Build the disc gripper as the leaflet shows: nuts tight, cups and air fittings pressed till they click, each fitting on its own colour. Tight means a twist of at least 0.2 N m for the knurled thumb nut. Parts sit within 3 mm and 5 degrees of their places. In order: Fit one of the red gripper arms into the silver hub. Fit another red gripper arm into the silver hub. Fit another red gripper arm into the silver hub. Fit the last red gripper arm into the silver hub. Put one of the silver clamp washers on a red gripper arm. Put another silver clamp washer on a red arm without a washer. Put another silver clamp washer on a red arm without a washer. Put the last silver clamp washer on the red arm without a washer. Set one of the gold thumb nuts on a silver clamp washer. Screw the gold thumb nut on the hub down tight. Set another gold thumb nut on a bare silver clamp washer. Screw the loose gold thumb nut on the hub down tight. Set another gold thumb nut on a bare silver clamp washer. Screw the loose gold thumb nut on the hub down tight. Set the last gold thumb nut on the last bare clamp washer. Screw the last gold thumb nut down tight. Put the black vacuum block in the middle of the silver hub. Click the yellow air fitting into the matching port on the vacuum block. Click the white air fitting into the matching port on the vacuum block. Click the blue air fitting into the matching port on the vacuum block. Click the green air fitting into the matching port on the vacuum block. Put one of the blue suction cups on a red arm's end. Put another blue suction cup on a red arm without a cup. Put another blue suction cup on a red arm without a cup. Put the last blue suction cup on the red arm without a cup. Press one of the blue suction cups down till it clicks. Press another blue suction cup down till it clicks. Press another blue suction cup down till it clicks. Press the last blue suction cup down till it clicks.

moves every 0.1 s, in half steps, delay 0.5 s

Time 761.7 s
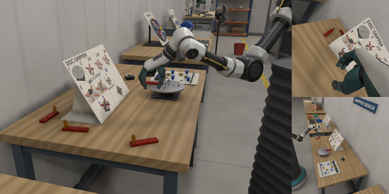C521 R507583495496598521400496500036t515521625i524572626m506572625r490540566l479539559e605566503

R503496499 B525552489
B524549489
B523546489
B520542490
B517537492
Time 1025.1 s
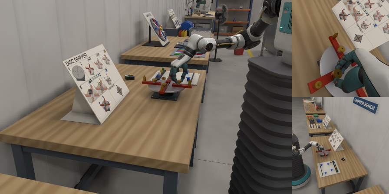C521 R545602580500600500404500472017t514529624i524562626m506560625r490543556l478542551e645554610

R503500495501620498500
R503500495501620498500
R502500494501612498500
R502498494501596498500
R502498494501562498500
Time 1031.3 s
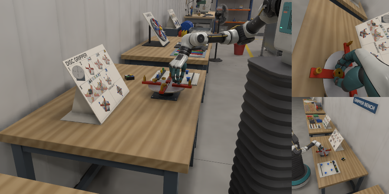C521 R546603580501600501428501431018t514531624i525564626m506564625r491540559l479540554e639546615

R498496499501602498500i498491497r500502499
R498496499501610498500
R498498499502620497500
R501496498502626497500t502514496i498492498m500497499
R501496498502626497500
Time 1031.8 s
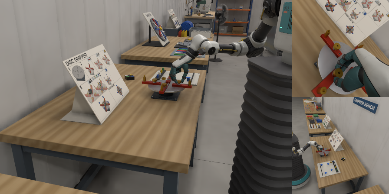C521 R546603580500600499400500499018t515531624i525564626m506564625r490541557l478541552e648565600

R499496497504614498500
R499496497501602498500
R501496498501568498500
R501496498501532498500
hold
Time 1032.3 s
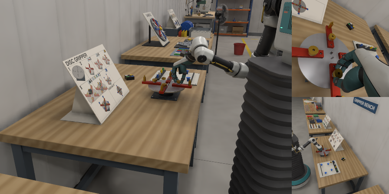C521 R546603579500600498442502581018t515529624i525563625m506562624r490543556l478541551e634586559

hold
R501496498500496500500t501509498i499496499m500498500
R501496498498490499500t500501500i500499500m500499500
R501496498498472499500t500498500i500502500m500502500
R501496498500450500500t500496500i500504500m500504500
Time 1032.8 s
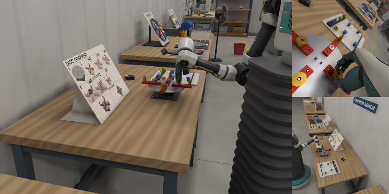C521 R546603579499600499508501600018t515529624i524563625m506563624r490543556l478541551e618584547

R501498498500418500500t500496500i500505500m500505500
R501498498500392500500
R503496499500378500500t500499500i500503500r500499501l500499501
R501496498500376500500m500501500r500500503l500499504
R501496496500384500500i499501500r500499504l500499503
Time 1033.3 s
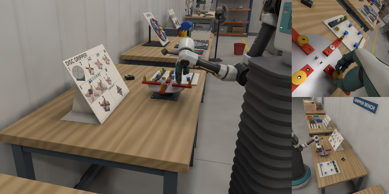C521 R546603579500600499501501600021t515528625i525564626m506563625r490543556l478541551e620584548

R501498496499390502500m500501500r500497504l501498504
R502498494499398502500r500498505l501498503
R502498494497400501500r500500504l501499503
R499498494498400499500r500500504
R498496496498408499500l500500502
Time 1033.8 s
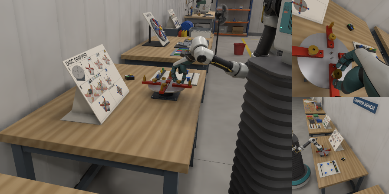C521 R546603580501600500425501566029t515524624i524569626m506568625r490542557l478541553e638584566

R497496498498416499500
R498498499498420499500
R498498499498418499500r500500501l500501501
R498498499498416499500
R498496499498414499500
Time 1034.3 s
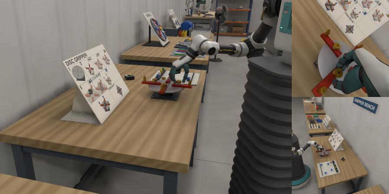C521 R546603580501600501402501482030t515524624i523570626m506569625r490541564l479539558e647559605

R499496497498408499500
R499496497498400499500
R501496496498396499500
R501496496498400499500
R501496496501426498500
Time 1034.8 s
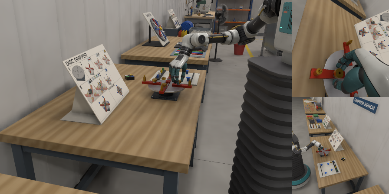C521 R546603580501600502436502423030t515524624i523570626m506569625r490540566l478539560e637547614

R499496497501462498500
hold
R504496501501498498500
hold
hold
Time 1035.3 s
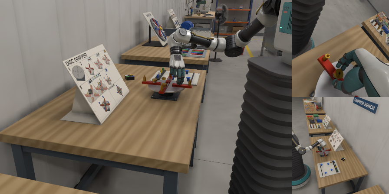C521 R546603579499600500513500401030t515524624i523570626m506569625r490540566l478539560e618561599

R499498497500502500500t500505500i500494500m501496500
R498498496
R499498497500502500500t500505500i500493500m500496500
R501496498500502500500t500500499i500493500m500495501
R501496498500504500500i500498499m500495500
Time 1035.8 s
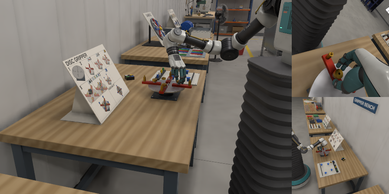C521 R546602579500600500531500405030t515524624i524570626m506569625r490540566l478539560e613563594

R501498498500508500500m500495500
R501498498500526500500t501506500i499495499m500499499r500500499
R500498500500548500500t501511498i499492498m500497498r500500497l500500498
R502498501502576501500t501513497i499492498m499496497l501500497
R502498501502596501500t502514496i499491497m499494497r500500497
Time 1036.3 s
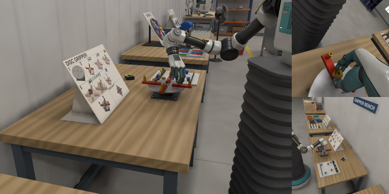C521 R546603579500600500529500404022t515527625i524563626m506564625r490540566l478539560e613563594

R503496499500600500500t502514496i498490497m499493497r500500497l501501497
R501496498499594502500m500492497r500500497
R501498498499588502500r500500497l500500498
R499498497501588503500t503513497r500500497l500500498
R499496497501584503500l500500498
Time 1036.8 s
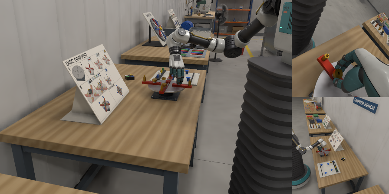C521 R546603579500600501499501400019t514528624i524562626m507563625r490540564l479539558e621559601

R499496497499584502500r500501497l500501498
R499498497500588500500
R499498497500596500500
R499496497502600501500r499501499l500501498
R501496498502602501500
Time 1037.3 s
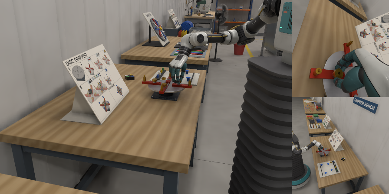C521 R546603579501600500428501430018t514529624i524562626m506563625r491540560l479540554e639546615

R501498498503602499500
R499498497501608498500t503514496r500502499
R499498497501616498500
R499498497501622498500
R499498497501624498500
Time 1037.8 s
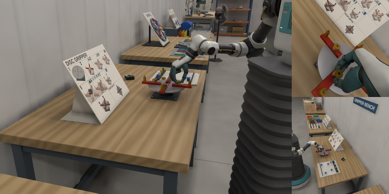C521 R546603579500600499400500500018t514529624i524561626m506563625r490541557l478541552e647565599

R501498496501616498500
R501496496501604498500
R499496497501568498500
R499496497499530497500
hold
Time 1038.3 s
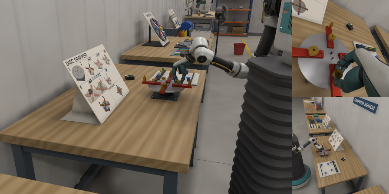C521 R546603580499600499442501581018t515528624i524561626m506563625r490543556l478542551e635586558

hold
R499496497500496500500t503512497i499493498m500494498
R499496497500490500500t501505499i499497499m500498499
R501496496500472500500t500499500i500501500m500501500
R499496497500450500500t500497500i500503500m500503500
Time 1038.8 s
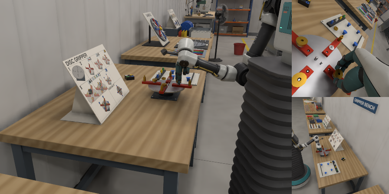C521 R546603579499600500509500600018t514528624i524561626m506563625r490543556l478542551e618584547

R501498498500418500500t500495500i500504500m500504500
R503498499500394500500t500494500i500508500m500505500r500498504l500499503
R503498499500378500500t500498500i500506500
R503496499502378501500i500503499r500498507l501498506
R501496498499384502500t500502500l500499503
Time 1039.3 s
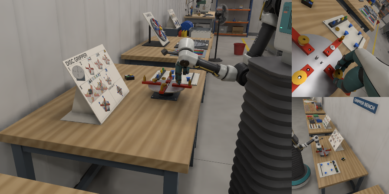C521 R546603579500600499501501600020t515528624i524563626m506564626r490543556l478542551e620584547

R501496496499392502500
R501498496498398499500r500500502l500500502
R502498494498400499500r500500502
R501498496498400499500r500500502
R499498497497406501500r500500502l500500501
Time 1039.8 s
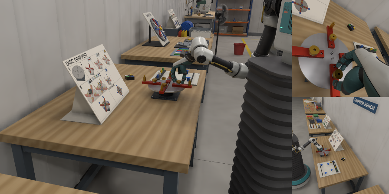C521 R546603580501600500425500566032t515523624i524570626m506570626r490541560l478540554e638584565

R498498499497412501500
R498496499497418501500l501500501
R498496499498418499500
R498498499498418499500
R498498499498414499500l500499501
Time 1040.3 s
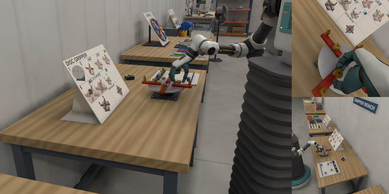C521 R546603579501600501402501483030t515524624i524570625m506570626r490541565l478540558e647560605

R498496499498406499500
R499496497500398500500
R499496494500394500500
R501496496501400498500
R499496497499430497500
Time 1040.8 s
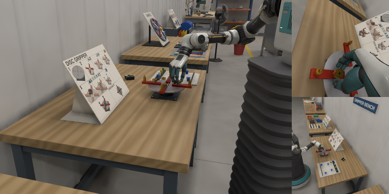C521 R546603579500600501437501422030t515524624i524570625m506570626r490541566l479540559e637547614

R501496498499466497500
hold
hold
R503496499503500499500
hold
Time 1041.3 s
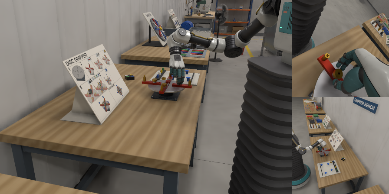C521 R546603579499600500515500401030t515524624i524570625m506570626r490541566l479539560e617561598

hold
Rt500505500i500496500m500494500
R502498497
Ri500496500m500494499
R502498497500502500500t500499500i500496500m500494499
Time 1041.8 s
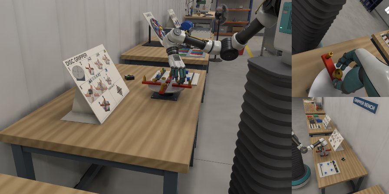C521 R546603579500600500530500405030t515524624i524570625m506570626r490541566l479539560e613563594

R501496498500504500500i500496500m500495500
R501496498500510500500i500496500m500501500
R503496499500526500500i499496500
R503498499500548500500t501505499i499499500m500497499r500500499
R502498501500576500500t501510498i499498499m500494499r500500498l500501498
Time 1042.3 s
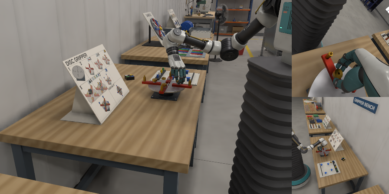C521 R546603579500600500530500405022t514528624i524566625m506564625r490541566l479539560e613563594

R502498501502596501500t502514497i499495498m499492498r500500497l501500497
R503498499501600503500t502515497i499493498m499492497r500500497l501500497
R504498498501594503500t502513497r500500497l501501497
R502498497499590502500m500491496r500500497l501500497
R501498496499586502500r500500497l500500498
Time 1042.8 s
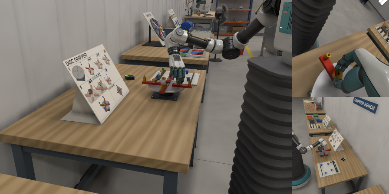C521 R546603579500600500513500401021t514526624i524563626m506563625r490541566l479539560e617561598

R501498496499584502500r500500497l500500498
R501496496499584502500
R501498496500588500500r500501497l500501498
R501498496500596500500
R501496496502600501500
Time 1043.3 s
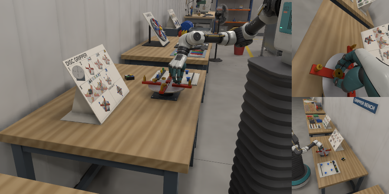C521 R546603579501600501439501421018t514529624i524563625m506562626r490540562l479540555e636548614

R501496496502604501500r499501499l500501499
R501496496502602501500
R499498497501610498500
R499498497501618498500r500501499l500501499
R501498496501626498500
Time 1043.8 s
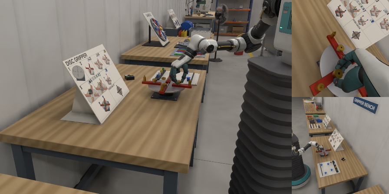C521 R546603580501600499402501482018t514529624i524563625m506562625r491541557l479540552e646558606

R501498496501626498500
R499496494501616498500
R499496494501602498500
R501496496501570498500
hold
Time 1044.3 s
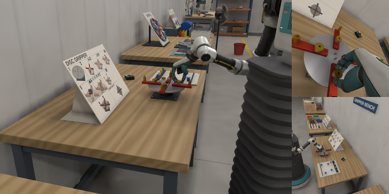C521 R546603580500600499425501566018t514528624i524563625m506561625r490542556l478542551e639584565

R499496497501508498500
hold
hold
R499496497500496500500t501508498i499496499m500495498
R499496497500490500500t500501500i500499500m500499500
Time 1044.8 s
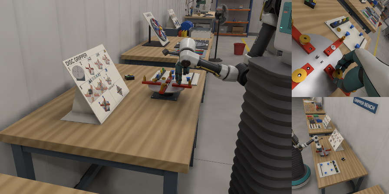C521 R546603579499600499505501600018t514528624i524563625m506562625r490543556l478542551e619584547

R499496497500472500500t500498500i500502500m500502500
R499496497500452500500t500496500i500504500m500504500
R501498498500420500500t500495500i500506500m500507500r500499501l500499501
R501498498500394500500t501497500m500507500r500497503
R503498499500376500500t501499500r500498506l501498505
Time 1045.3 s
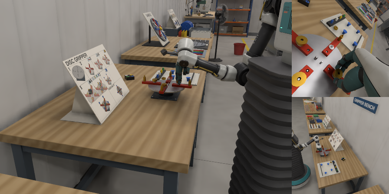C521 R546603579500600500507500600019t514528624i524563625m506562625r490543556l478542551e618584547

R503496499500374500500m500501500l501499503
R502496497499382502500r500500503l501499506
R501496496499392502500m500499500r500500502
R501498496499398502500t500501500r500500502l500499504
R501498496500400500500r500500502
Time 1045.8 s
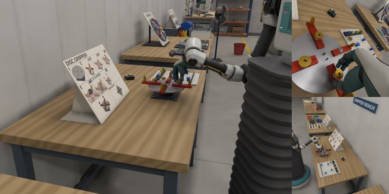C521 R546603579501600499458501591030t514523625i524569626m506569626r490541557l478541551e630586553

R501498496498402499500r500500502
R501498496498408499500r500500502
R499498497498412499500
R498498499498416499500
R497496501498418499500
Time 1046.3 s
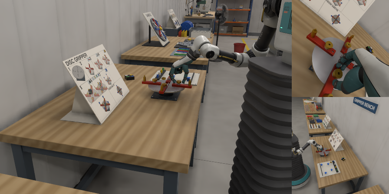C521 R546603580500600501401500516031t515524625i524570626m506570626r490540563l479539558e647573590

R497496501498418499500
R498496499498414499500
R499498497498406499500
R499496497498396499500
R499496497498396499500
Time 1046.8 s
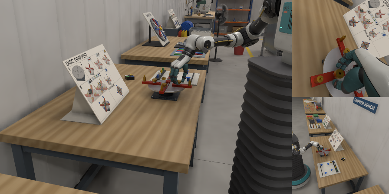C521 R546603579501600501419501442030t515524625i524570626m506570626r490540566l478539559e642548614

R499496497500402500500
R502498497501430498500
R502496497502464497500
hold
hold
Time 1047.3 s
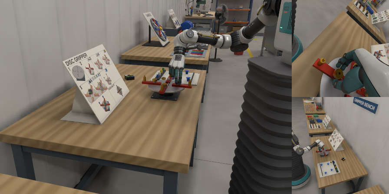C521 R546603579500600501482501402030t515524625i524570626m506570626r490540566l478539559e626556606

hold
R502498501500502500500t500505500i500493500m500494500
hold
R502498501500502500500t500505500i500493500m500494500
R503496499502502501500t500505500i500498500m500494500
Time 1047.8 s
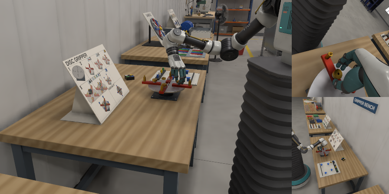C521 R546603579500600500531500405030t515524625i524570626m506570626r490540566l478539559e613563594

R503496499502504501500t500503499i499496499m500497499
R501498498500510500500t501509497i499494498m500495497r500501498l501500498
R501498498500528500500t501510497i499493498r500500497
R501496498500548500500i499494498r500500497l501501497
R503496499502574501500r500500497
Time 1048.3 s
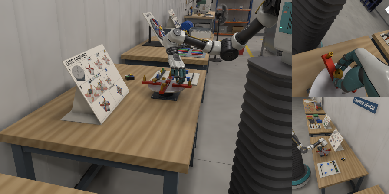C521 R546603579500600500530500405021t515528625i524564626m506565626r490540566l478539559e613563594

R502496501499594502500t502511497i498493498m500495498r500500497l501500498
R503496499499602502500t502512497m500494498r500500497l500500498
R501496498499596502500t503513496i498492497m499493497r500500497l500500498
R501498498502590501500i498491497l500500498
R499498497502586501500t503512497m500492497r500501497l500501498
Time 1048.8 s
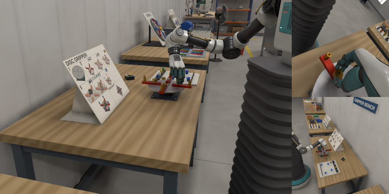C521 R546603579500600501513501401019t514529624i524563626m506564625r490540563l479539557e618561599

R499496497499584502500l500501498
R499496497499584502500
R499496497501590503500
R499496497502596501500t501512496r499501499l500501499
R499496497502600501500
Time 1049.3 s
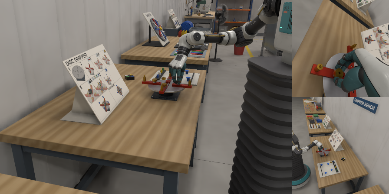C521 R546603580501600501439501421018t515531624i524564626m506564625r490540559l479540554e637548614

R498496499502600501500
R500496500503602499500m500494498r500502499
R500496500501608498500
R500496500501616498500
R501496498501622498500
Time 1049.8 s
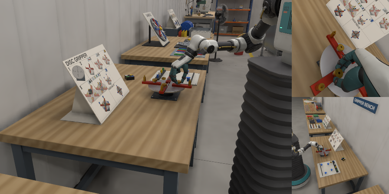C521 R546603580500600500401500483018t516530624i524564626m506564625r490541557l478541552e647559606

R501496498502624497500
R501496498504616498500
R501496498503602499500
R501496498503568499500
Rt501512497i499493498m499496498
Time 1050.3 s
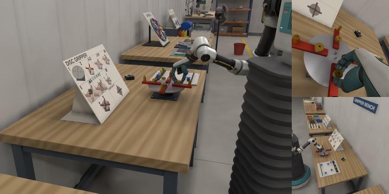C521 R546603580500600499426501567018t516529624i524563625m507563625r490543556l478542551e639584565

R503496499500508500500t501509498i499494499m500497499
Rm500497499
R503496499500500500500
R501496498500498500500t501506499i499497499m500498499
R501496498500494500500t500501500i500499500m500499500
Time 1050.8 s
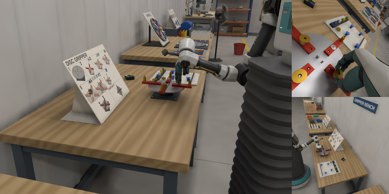C521 R546603579500600500505500600018t515529624i524563625m506563625r490543555l478542551e619584547

R501496498500484500500t500499500i500502500m500502500
R501496498500466500500t500497500i500504500m500504500
R501496498500442500500t500496500i500505500m500505500
R503498499500412500500i500504500
R503498499500388500500t500499500i500504500m500502500r500499502l500499501
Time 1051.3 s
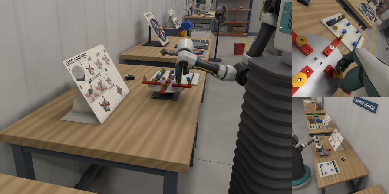C521 R546603579500600500508500600019t514528624i524563626m506563625r490543555l478542551e618584547

R503498499500376500500i500502500m500501500r500498506l500499503
R501496498501378503500r500498504l501497504
R501496496499386502500i500500499r500497504l501499505
R501496496499396502500r500498504
R499496494498398499500l500500503
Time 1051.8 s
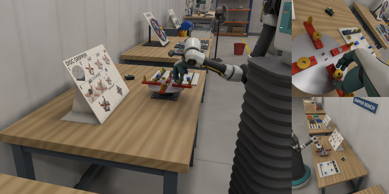C521 R546603580501600499462501592029t515524624i524568626m506569625r490543556l478542551e627586551

R499498494498400499500
R501498496498402499500r500500502l500500502
R499498497497410501500
R498496499497418501500r500501501
R498496499497422501500r500501501
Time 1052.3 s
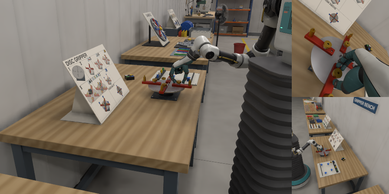C521 R546603580500600501402500520030t515524624i524570625m506569625r490539563l479540557e646577584

R497496501498420499500
R497498501498418499500
R497496498498414499500
R499496497498406499500
R499496497500396500500
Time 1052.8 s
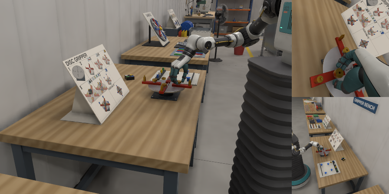C521 R546603579500600501416501445030t515524624i524570625m506569625r490540565l478540559e643549613

R501496496500394500500
R499496494499404497500
R499496497499436497500
R501496498501472498500
hold
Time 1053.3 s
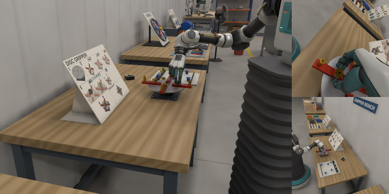C521 R546603580499600501475500403030t515524624i524570625m506569625r490540566l478540559e631553609

hold
R503498499501500498500
hold
hold
R499496497t500505500i500496500m500495500
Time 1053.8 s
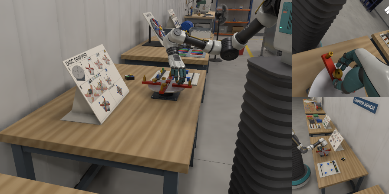C521 R546603579499600500530500405030t515524624i524570625m506569625r490540566l478540559e613563595

hold
R501496496t500505500i500496500m500495500
R501496496500502500500t501500500i500496500m500495500
R501496496500504500500i500496501m500499500
R501496498500510500500i500496500
